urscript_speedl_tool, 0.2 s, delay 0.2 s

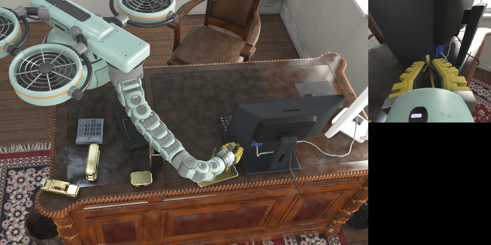R 322 1349 910, 65 24 72, 75 -6 -65, 4. Camera 1503, 6 79 61, 100 -8 0

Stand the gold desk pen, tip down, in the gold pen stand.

speedl(in_tool([0.013, -0.001, 0.000, 0.00, 0.00, 0.00]), a=5)
rq_move(255)
